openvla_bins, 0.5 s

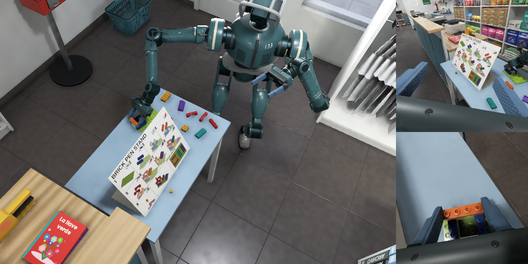R -338 -57 1675, -52 78 35, -70 -62 35, 62. L 281 -190 1382, -85 51 -14, -46 -56 70, 110. Base. Camera 1447, 5 -54 -84

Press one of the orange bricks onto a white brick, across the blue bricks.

126 135 136 130 130 127 125 128 128 128 128 128 128 255 128 128 128
